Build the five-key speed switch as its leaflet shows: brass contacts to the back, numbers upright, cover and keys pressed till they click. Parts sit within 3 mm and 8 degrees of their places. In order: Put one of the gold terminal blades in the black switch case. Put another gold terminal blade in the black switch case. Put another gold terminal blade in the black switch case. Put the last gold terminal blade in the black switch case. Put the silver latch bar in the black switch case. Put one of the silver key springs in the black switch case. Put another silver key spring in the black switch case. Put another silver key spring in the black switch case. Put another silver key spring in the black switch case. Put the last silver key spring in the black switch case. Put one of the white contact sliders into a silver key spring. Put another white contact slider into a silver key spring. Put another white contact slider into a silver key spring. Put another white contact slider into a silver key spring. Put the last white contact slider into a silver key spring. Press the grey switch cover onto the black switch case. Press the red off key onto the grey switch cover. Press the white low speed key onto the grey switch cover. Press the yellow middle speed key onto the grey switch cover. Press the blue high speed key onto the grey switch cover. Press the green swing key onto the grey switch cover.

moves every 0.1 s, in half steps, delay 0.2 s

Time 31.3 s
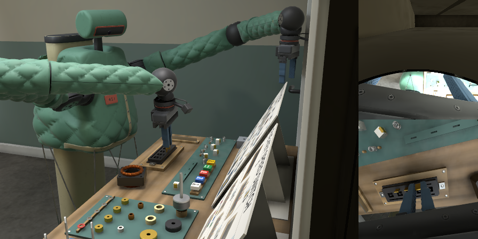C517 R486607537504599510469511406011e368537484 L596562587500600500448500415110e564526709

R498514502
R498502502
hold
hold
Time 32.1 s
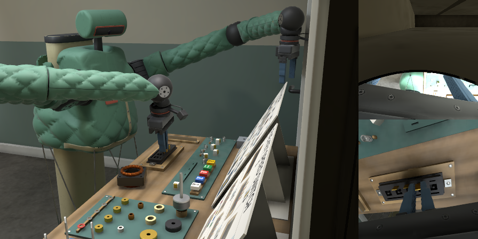C517 R483612540504599512469512406011e366540483 L596563587500600500448500415110e564526709

R496500504
R494502502
R494500498
R496500496498500502500
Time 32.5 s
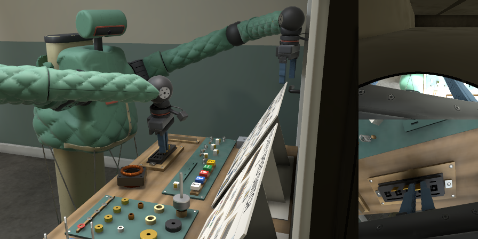C517 R483613540504599512469512406011e366540483 L596563587500600500448500415110e564526709

R498502500490500505500
R500504504484500505500
hold
hold
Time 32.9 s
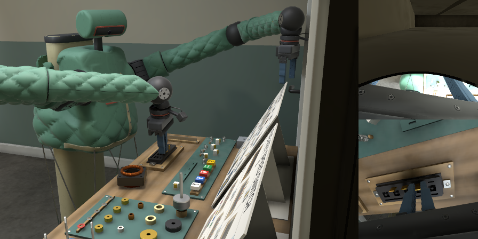C517 R483614539503599510469510406011e367540483 L596563587500600500448500414110e564526709

R498496502498500500500
hold
hold
R500502504494500502500e522488502
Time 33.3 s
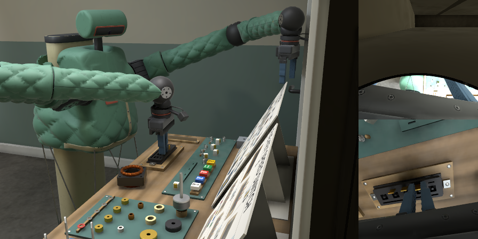C517 R483614540501600505469505405011e369539484 L596563587500600500448500415110e564526709

R500506504490500503505e530486504
R500504504
hold
hold
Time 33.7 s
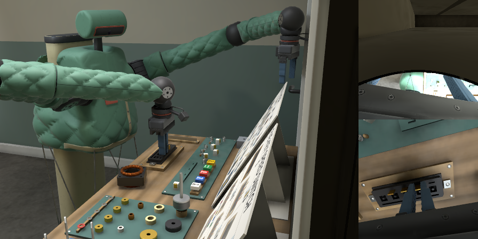C517 R483615540500600501469501405011e371537484 L596563587500600500448500415110e564526709

hold
hold
R500486504
R500474502500500500504
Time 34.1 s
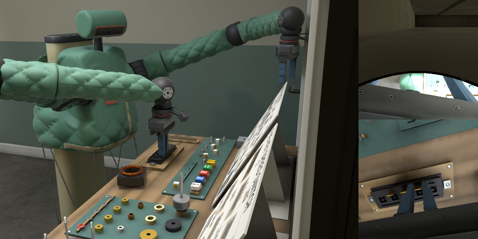C517 R483616540500600500469500405016e372537484 L596563587500600500448500415110e564526709

R503468490
R510470473
R520480446e506498502
R528490423
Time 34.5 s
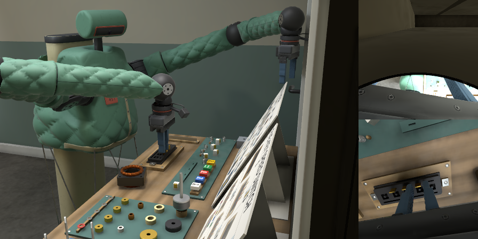C517 R483612539500600500469500405020e371536485 L596563587500600500448500415110e564526709

R531494409
R532496403498500500500
R534496401e518508497
R534498405e526504498
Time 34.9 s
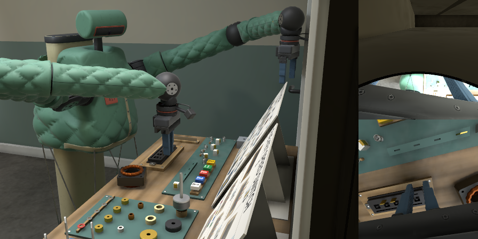C517 R488610524500600501469501405020e369537484 L596563587500600500448500415110e564526709

R531502415e528504498
R524508430e530508498
R515516457e526508498
R508518479
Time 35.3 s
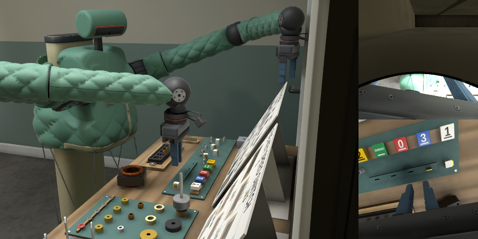C517 R496610504500600500469500405020e371538484 L596563587500600500448500415110e564526709

R503510494
R500500502
hold
hold
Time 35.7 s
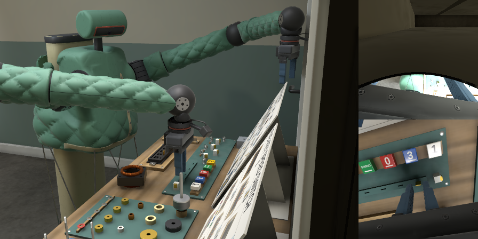C517 R498614497500600500469500405020e373540483 L596563587500600500448500415110e564526709

R498504502
R498512502
R498516504
R498514504
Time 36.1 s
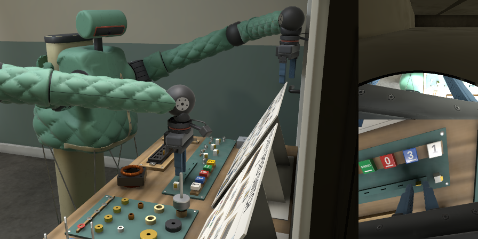C517 R498614497500600500469500405020e373540483 L596563587500600500448500415110e564526709

R498510504
hold
R500498502
R500496502500500500488
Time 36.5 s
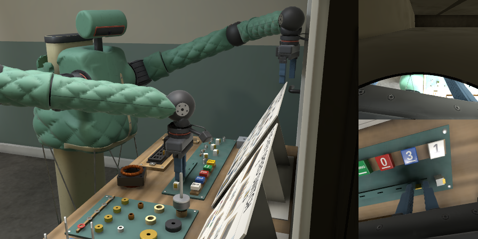C517 R498618497500600500469500405020e373541483 L596563587500600500448500415110e564526709

hold
hold
hold
hold
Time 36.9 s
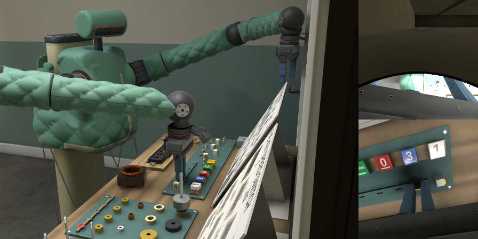C517 R498618497500600500469500405012e373541483 L596563587500600500448500415110e564526709

hold
R498482502
R498468504
R497452508
R493446517502500500500e504484504
R483454536504500498500e498486504
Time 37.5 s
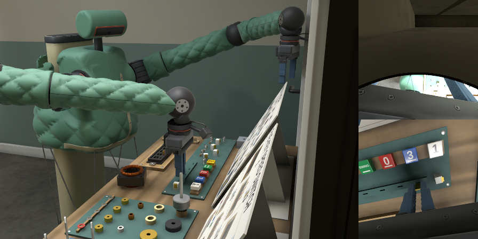C517 R498614497500600500469500405011e373541483 L596563587500600500448500415110e564526709

R472468556506500498500e490494503
R462484581508500497500e484504499
R456492596510500497500e484508499
R452496604510500497500e484508499
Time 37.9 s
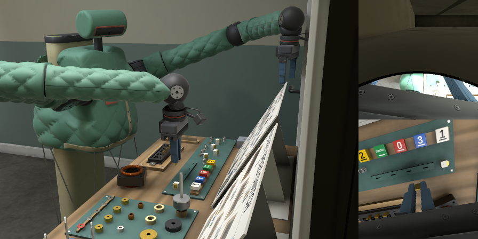C517 R495607504501600502469503405011e369538484 L596563587500600500448500415110e564526709

R452500604510500497500e486510499
R461508587508500499500e496508498
R469518567506500500500e504510498
R483524540504500500500e508510495
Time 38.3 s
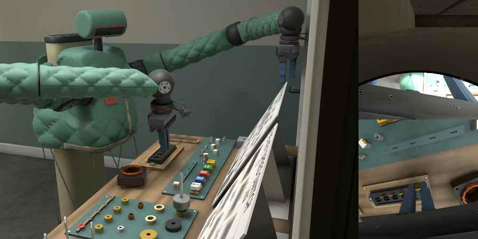C517 R485606524504600508469509405011e362540484 L596563587500600500448500415110e564526709

R493524517
R497516506
hold
hold
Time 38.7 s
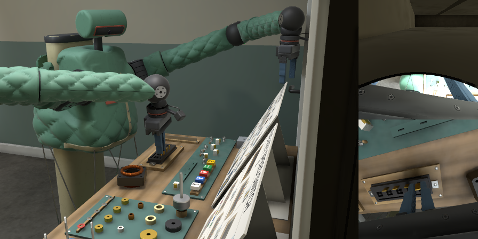C517 R481612533504599511469512406011e361542483 L596563587500600500448500415110e564526709

R500496502
hold
R500500502
R500502502500500498500
R500502502
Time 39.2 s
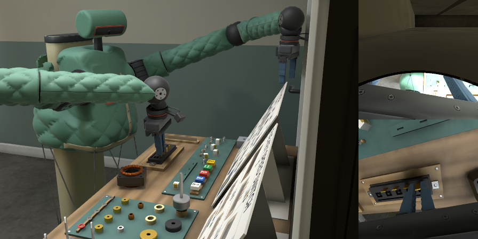C517 R481612533504599511469512406011e361542483 L596563587500600500448500415110e564526709

R500502502
R496500504
R494500502
R494502500
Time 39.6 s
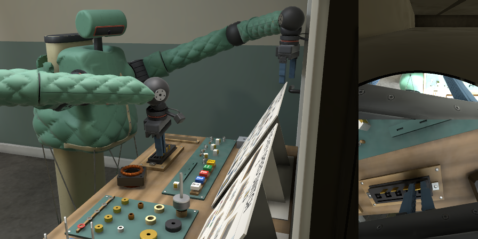C517 R481613533505599511469512406011e361543483 L596563587500600500448500415110e564526709

R496502496498500500500
R500502498492500503500
R500504502486500505500
R502502504488500503500
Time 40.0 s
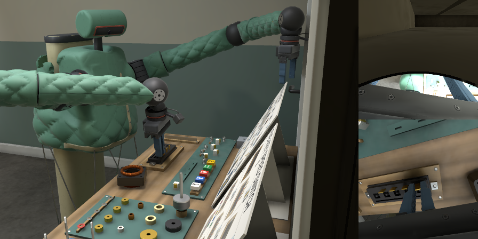C517 R481614533505599511469512406011e360543483 L596563587500600500448500414110e564526709

hold
hold
R500500502494500500500
R500506504490500503505
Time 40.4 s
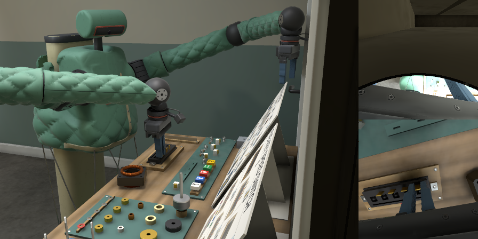C517 R481615533502600505469505405011e363541483 L596563587500600500448500415110e564526708

R500504504492500503500
R500500504496500500500
hold
R498496502
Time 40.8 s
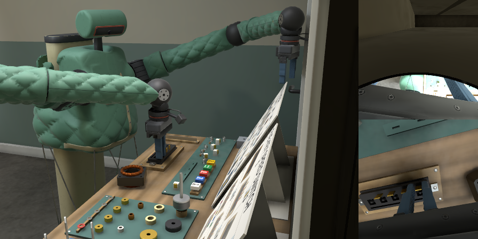C517 R481616533501600500469500405016e366540483 L596563587500600500448500415110e564526709

hold
hold
hold
R500486502e512490503
R500474506
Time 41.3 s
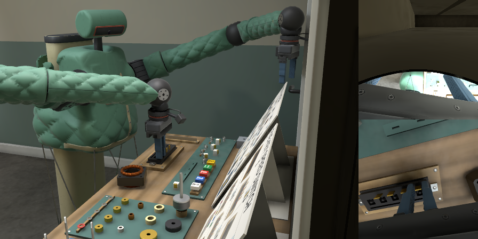C517 R481616533501600500469500405016e366540483 L596563587500600500448500415110e564526709

R501468518
R507470536
R515478563e557470507
R523488588500498502500e581460511
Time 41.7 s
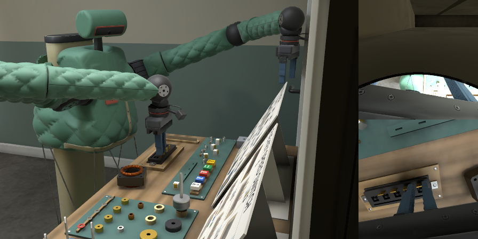C517 R481613534501600500469500405016e366538484 L596563587500600500448500415110e564526709

R527494604e598460516
R525498606500498500500e600464520
R525498608500498500500e602464522
R525496608e607466527
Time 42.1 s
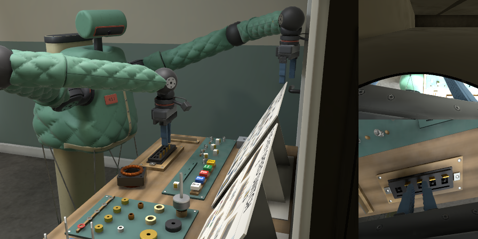C517 R486609550500600500470500405016e380530487 L596563587500600500448500414110e564526709

R525496610502498500500e611468535
R525498608e607472537
R524504600502498500500e603478538
R521510587e593488535
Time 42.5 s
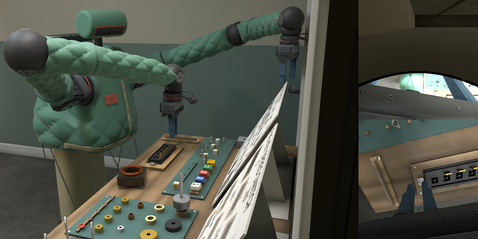C517 R491609572500600499471499404016e400521492 L596563587500600500448500415110e564526708

R515516555
R504518526
R499512508
hold
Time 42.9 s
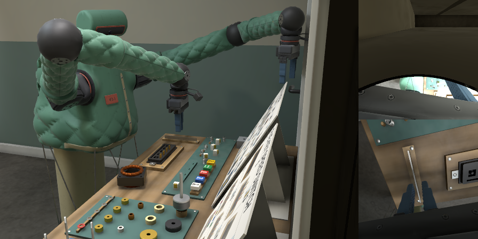C517 R496612589500600500472500404016e417517500 L596563587500600500448500415110e564526708

hold
hold
hold
hold
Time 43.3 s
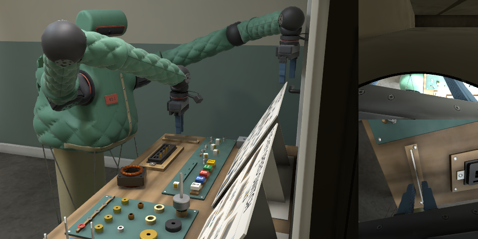C517 R496614590500600500472500404016e419517500 L596563587500600500448500415110e564526709

R500498500
R498498498
hold
R498498500
hold
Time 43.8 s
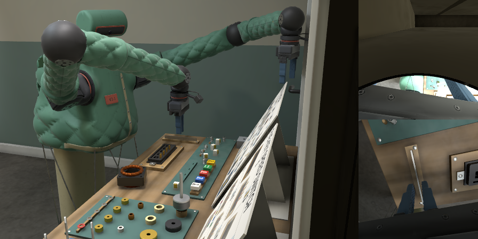C517 R496614590500600500472500404016e418518500 L596563587500600500448500414110e564526709

hold
R502506502
R506514502498502500500
R504524502500504500500
R500526502500504500500
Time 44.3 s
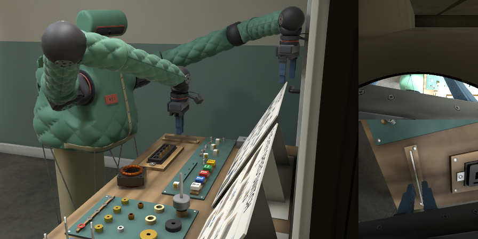C517 R496614590500600500472500404016e419518499 L596563587500600500448500415110e564526709

R498518500
R498506500e510506501
R498500502
hold
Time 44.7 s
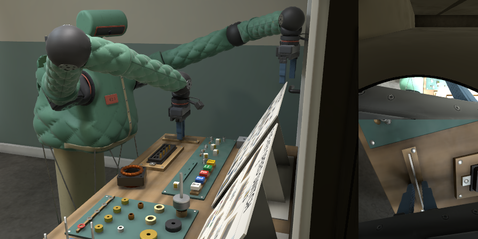C517 R497620590500600500469500405016e421520499 L596563587500600500448500415110e564526709

hold
R498498500500502500484
hold
R498496502500500500500
R498496502
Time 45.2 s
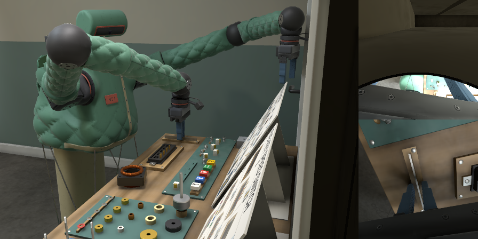C517 R497620590500600500469500405016e422520500 L596563587500600500448500415110e564526709

hold
hold
R498486500
R498472500
